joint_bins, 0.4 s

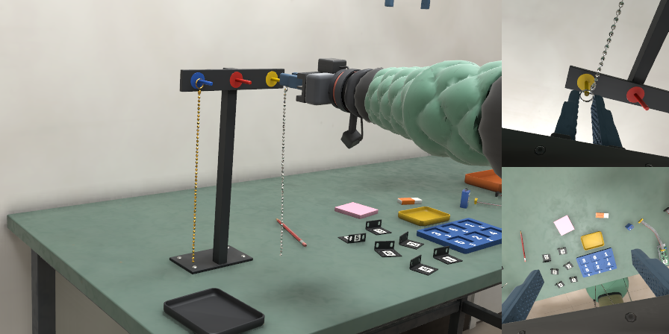R joints 122 6 -110 54 -56 97 -136, 922 60 504, 0 0 -100, 0 -100 0, 110. L joints 55 99 -58 131 -5 -39 101, 688 562 356, 100 9 0, -9 100 -3, 17. Torso joints 592. Camera -252 1274 482, 80 -55 -24, -55 -83 6

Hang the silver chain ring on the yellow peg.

128 128 128 129 128 128 128 255 127 116 133 117 134 129 117 31 128
